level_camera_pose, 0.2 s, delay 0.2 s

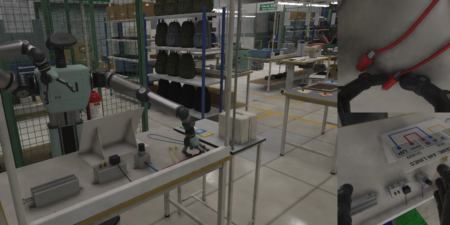R -605 334 1466, 30 94 17, 82 -35 46, 126, tips 0 -75 145, 23 74 147, 0 74 147, -23 74 147. L 134 753 1529, 14 98 11, -98 12 17, 16, tips 0 17 127, 23 -102 130, 0 -17 131, -23 -103 129. Base. Camera 754, -1 29 96, 100 2 0
R349584616530594517582465546126t500500500i500500500m500500500r500500500 L534688632514598511402512517016t500500500i500500500m500500500r500500500 B500500500

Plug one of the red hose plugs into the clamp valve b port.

L533689631510599512402507518010t500497502i500498499m500502499r500501500
